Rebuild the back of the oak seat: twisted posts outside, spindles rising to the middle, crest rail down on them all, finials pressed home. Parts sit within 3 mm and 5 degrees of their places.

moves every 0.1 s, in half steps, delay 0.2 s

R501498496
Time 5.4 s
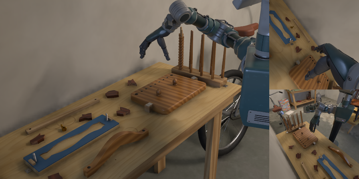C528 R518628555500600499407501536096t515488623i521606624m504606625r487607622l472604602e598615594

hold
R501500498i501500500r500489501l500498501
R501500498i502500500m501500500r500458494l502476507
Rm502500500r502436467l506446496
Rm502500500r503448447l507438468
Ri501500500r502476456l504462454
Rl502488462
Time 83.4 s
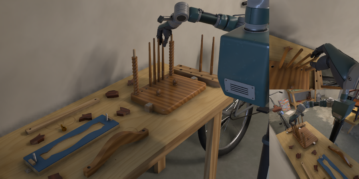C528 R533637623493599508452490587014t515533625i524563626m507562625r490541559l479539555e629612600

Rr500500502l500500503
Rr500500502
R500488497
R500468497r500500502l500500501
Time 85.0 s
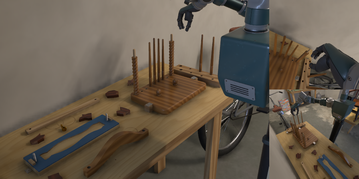C528 R563616623492599508443489581021t515529625i524565626m507565625r491540566l479539560e654603595

R613498495501486498500
R613498495501488498500
R612502494500488497500
R610508493498490499500e576462394
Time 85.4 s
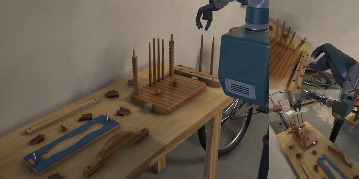C528 R586616622493599508434489574021t515529625i524565626m507565625r491540566l479539560e680595579

R601524495500494500500e560474402
R582544496e544486418
R554560497
R524566499
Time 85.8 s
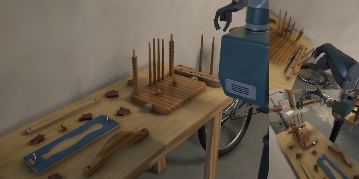C528 R608620621493599508430489570021t515529625i524565626m507565625r491540566l479539560e696586558

R506558499
R498542499
R498524499
hold
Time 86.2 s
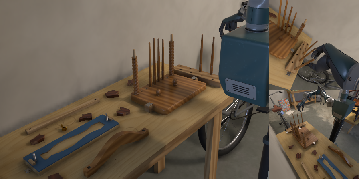C528 R614632621493599508430490570021t515529625i524565626m507565625r491540566l479539560e700585550

hold
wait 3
R497500498
R496500499
hold
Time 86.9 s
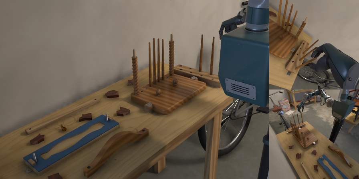C528 R614634621493599508430490570021t515529625i524565626m507565625r491540566l479539560e700584550

hold
hold
Rt500507499i500493499m500495500
hold
Ri500494500m500495500
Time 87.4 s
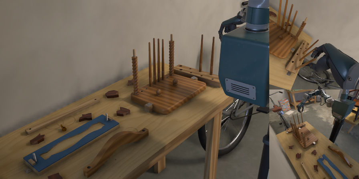C528 R613634621493599508430490570021t515529625i524565626m507565625r491540566l479539560e699584550

Rt500504500i500495500m500495500
Rt500503500i500495500m500495500
Rt500503500i500494500m500495500
Ri500495500m500494500
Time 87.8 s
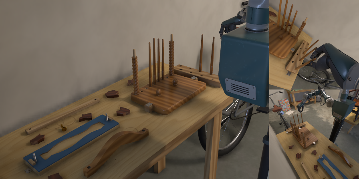C528 R613634621493599508430490570006t515536624i524557626m507558625r491540566l479539560e699584550

Ri500499499m499499499
Rt501507497i499498498m499498498r499500498l500501498
Rt501512496i499497498m499497497r500500497l501500497
Rl501501497
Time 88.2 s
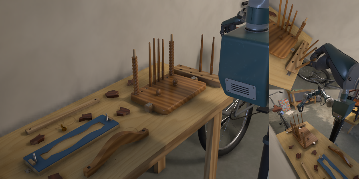C528 R613634621493599508430490570002t515536625i524553625m506555626r491540566l479539560e699584550

Ri499495498m500495498r500500497l501501497
Rr500500497
Ri498495498l500500498
Rr500500497l500500498
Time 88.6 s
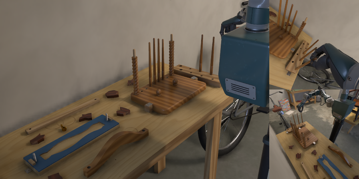C528 R613634621493599508430490570000t515540623i524553625m506555625r490540562l479540556e699584550

Rm500496498l501498499
hold
Ri499496499l501499500
Rl501499500
hold
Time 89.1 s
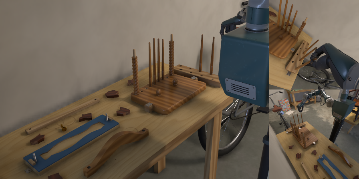C528 R613634621493599508430490570000t515540623i523553625m506555625r491540559l479539554e699584550

Rm500497499
hold
hold
hold
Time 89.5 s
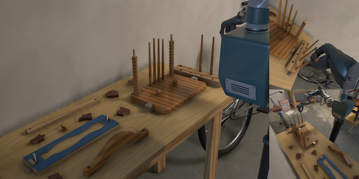C528 R613634621493599508430490570000t515540623i524553625m506555625r491540559l480538554e699584550

hold
R500478497
R497456498
R488434496
R473426492
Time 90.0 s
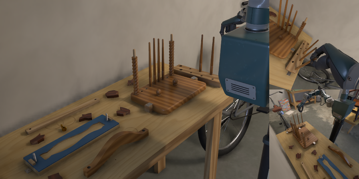C528 R614633621493599507430490570000t515540623i524553625m506555625r491540559l480538554e699584550

R446434485
R419454480
R399476473
R391492470
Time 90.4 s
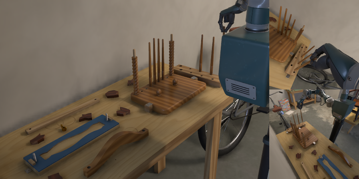C528 R608619620493599508430489570000t515540623i524553625m506555625r491540559l480538554e697585555

R389498466
R389500466
R389498463
R389498463e385548585
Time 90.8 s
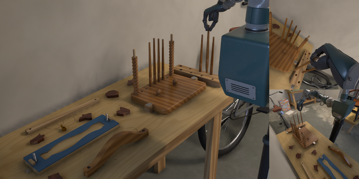C528 R586616614493599507430490570000t515540623i524553625m506556625r491540559l480538554e685591574

R390498462e379536570
R390498462e380528558
R392500463
R394498467
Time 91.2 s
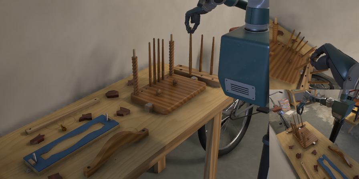C528 R563616607493599507430490571000t515540623i524553625m506555625r491540559l480538554e660602592

R394498467
R391500467
R390500472
R393500477
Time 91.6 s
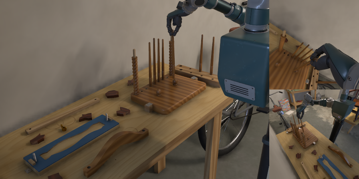C528 R541617601493600507430490571000t515540623i524553625m506556625r491540559l480538554e634605600

R403506487
R417514495
R441526504
R463534509
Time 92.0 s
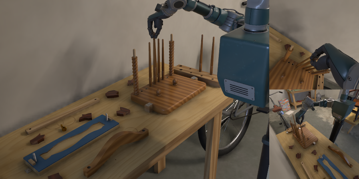C528 R518617597493600507430490571000t515540623i524553625m506556625r491540559l480538554e610606600

R484534508
R493526502
R498516499
R498508496
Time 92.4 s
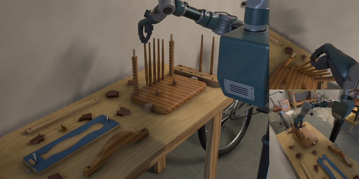C528 R509624599493600507430490570000t515540623i524553625m506556625r491540559l480538554e604609598

R501504496
R501504496
hold
hold
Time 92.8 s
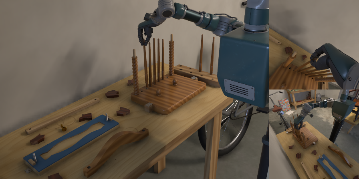C528 R509627599492599507430490570000t515540623i524553625m506556625r491540559l480538554e604610598

hold
hold
hold
R501498496
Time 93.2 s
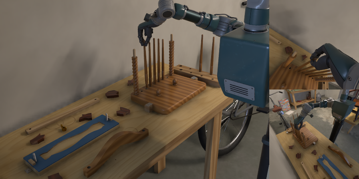C528 R509627599492599507430490570000t515540623i524553625m506556625r491540559l480538554e605611598

hold
R501498496
hold
hold
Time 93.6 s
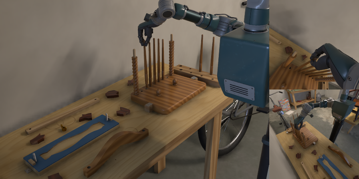C528 R509627598492599507430490570000t515540623i524553625m506556625r491540559l480538554e605611598

hold
R497502500e500494500
R496502502
R496502505
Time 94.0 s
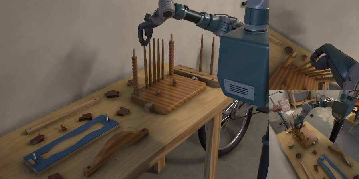C528 R509627598492599507430490570000t515540623i524553625m506556625r491540559l480538554e605611598

R498504503
R499502502
R498502499
R500506497
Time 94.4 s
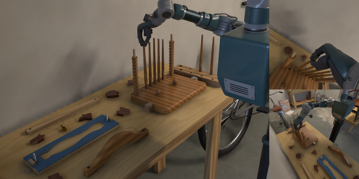C528 R508628600492599507430490570000t515540623i524553625m506556625r491540559l480538554e605610598

R500510497
R500510497
R501510496
R502510494502500501500
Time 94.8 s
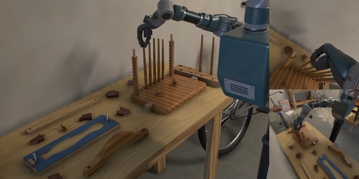C528 R508630600493599507430490570000t515540623i524553625m506556625r491540559l480538554e605611598

R503510492
R503510492502500501500
R503510492502500501500
R502510494502500501500
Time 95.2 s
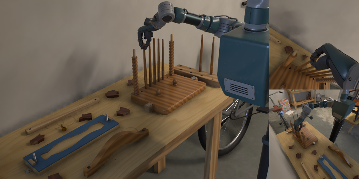C528 R508632599492599507430489570000t515540623i524553625m506556625r491540559l480538554e606612598

R502510494502500501500
R503510492502500501500
R502508494
hold
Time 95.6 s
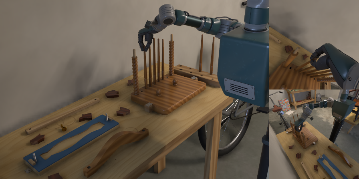C528 R509634599491599508430488570000t515540623i524553625m506556625r491540559l480538554e607614598

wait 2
Rt500504498i499498499m500498499l499500500
Rt500499500i500499500m500499500l500500501
Ri500501500m500501500l501500500
Rt500499500i500502500m500502500l501500500
Rt500498500i500503500m500503500
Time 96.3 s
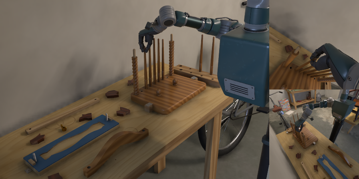C528 R509635599491599509430487570001t515539623i524554626m506556625r490540559l479538554e607614598

Rt500497500i500503500m500503500
Rt500492501i500510500m500508500r500500502l500500501
Ri500509500l500500503
Ri500506500m500505500r499501504
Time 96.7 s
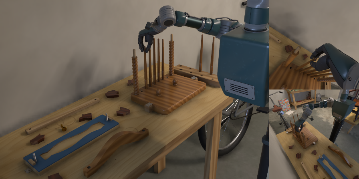C528 R509635599491599509430487570007t515536624i524557626m506559625r491540559l479538554e607614598

Rm500501500r499501504
Rt500499500r500500504l500500501
Rt500499500r500500502l500500501
R501488496r500500502
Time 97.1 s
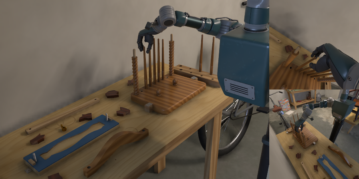C528 R509635599491599509430487570020t515530625i524565626m506565625r490541563l479538557e607614598

R501470496r500500501l500501501
R500448497
R500432497l500501501
R509432502
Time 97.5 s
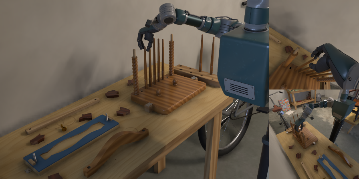C528 R509631599491599509430487570020t515529624i524565625m506565625r490541566l479538558e607613598

R523444510l500501501
R547462524500504500500e543476511
R570476537500508500500e567484512
R587486548500510500500
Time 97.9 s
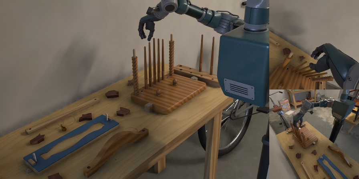C528 R512619601491599509430487570020t515529624i524565625m506565625r490541566l478539559e606608599

R594494552498512499500
R594498552498514499500
R594500552498516499500
R594500552498516499500
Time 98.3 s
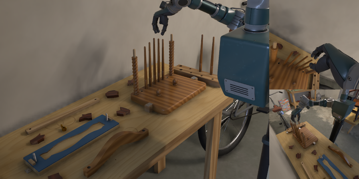C528 R530616611492599509436488576020t515529624i524565625m506565625r490541566l478539559e622606601

R594498552498516499500
R596498553501516498500e589488481
R596500553501516498500e588484475
R594498552498516499500
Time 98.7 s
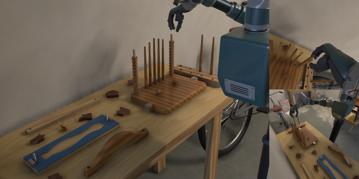C528 R550616623493599509445489583020t515529624i524565625m506565625r490541566l478539559e640605599

R594498552498514499500
R593504553500512500500
R592512552500508500500
R582530545500506500500
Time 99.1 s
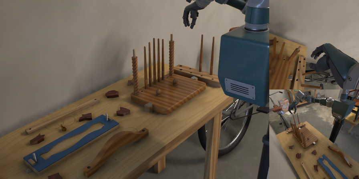C528 R570616635495599509454489588020t515529624i524565625m506565625r490541566l478539559e658602593

R567552535
R544566522
R521566509501500498500
R504556501
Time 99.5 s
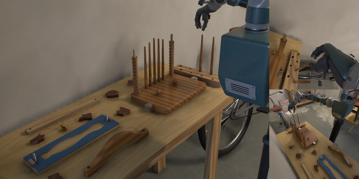C528 R587625644495599509457490590020t515529624i524565625m506565625r490541566l478539559e672599585

R500540497
R500522497
hold
hold
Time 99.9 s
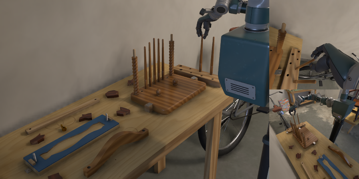C528 R588635645496599509457490590020t515529624i524565625m506565625r490541566l478539559e676598583

R500498497
hold
Rt500505500i500495500m500495500
hold
Rt500505500i500494500m500495500
Rt500505500i500494500m500495500
Rt500505500i500494500m500495500
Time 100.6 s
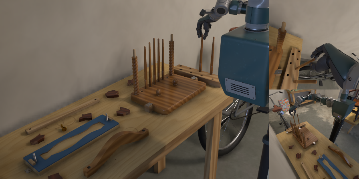C528 R588636645496599510457490590014t515532625i524561626m506561626r490541566l478539559e676598583

Rt500505500i500494500m500494500
Rt500505500i500494500m500494500
Rt500502499i499498499m500499499
Rt500506497i499497498m500498498r500500499l501500499
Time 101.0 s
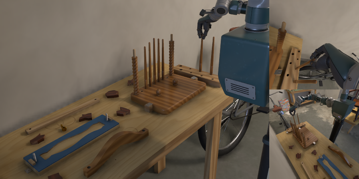C528 R588636645496599510457490590003t515537625i524555626m506556626r490541566l478539559e676598583

Rt501511496i498495497m500497497r500500497l501500497
Ri499498498m500496498
Rt502510497i500501499m500497499r500500497
Ri500501499r500500497l500500498
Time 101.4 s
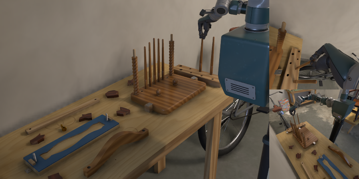C528 R588636645496599510457490590000t514537624i523550626m506554625r490541565l479539558e676598583

Rt502509497i500500499l500500498
Ri500500499r500500497l501501498
Ri500500499r500500497l501501498
hold
Ri500500499l501499500
Ri500500499l501499500
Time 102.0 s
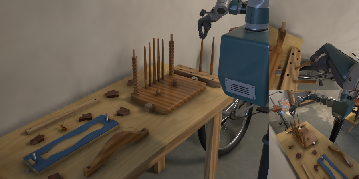C528 R588636645496599510457490590000t514538624i523551626m506555625r490540559l479540553e676598583

Ri500500499
Ri500500499l501499500
Ri500500499
Ri500500499l501499501
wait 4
R501480496
R499460494
R493438492
R483430489
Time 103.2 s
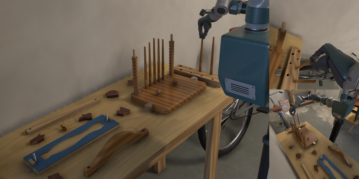C528 R588635645496599510457490590000t515538624i524551626m506555625r491540558l480539554e676598583

R462434480
R438448469
R418470458e432516541
R409486451e426516539
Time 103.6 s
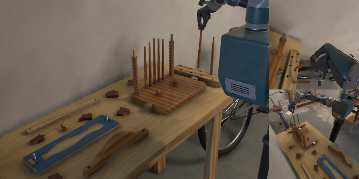C528 R584622643496599510457489590000t515538624i524550626m507555626r491540558l480539554e671600586

R406496448e420516536
R404498450e416516533
R405498458
R406500467
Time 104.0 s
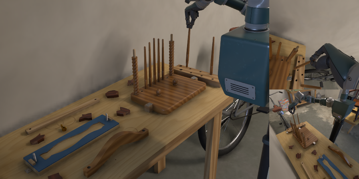C528 R566618634496599510457490590000t515538624i524550626m507555626r491540558l480539554e655603595

R414510483
R428518497
R451528507
R470532509
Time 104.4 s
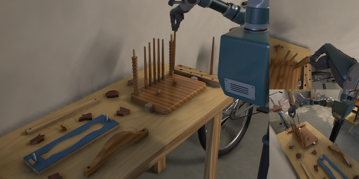C528 R547619628496599509457490590000t515538624i524550626m507555626r491540558l480539554e635606600

R487530507
R496522499
R500514497
R500508497
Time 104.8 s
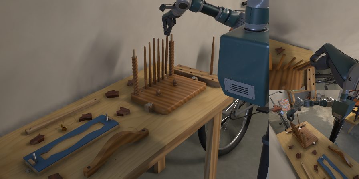C528 R539625630496600509457490590000t515538624i524550626m507555626r491540558l480539554e629609600

R500506497
hold
R501500496
hold
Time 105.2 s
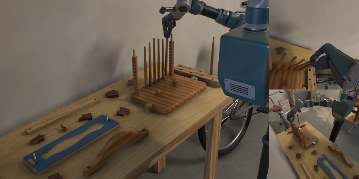C528 R539628630496599509457490590000t515538624i524550626m507555626r491540558l480539554e630610600

hold
hold
R501500498
R504500498
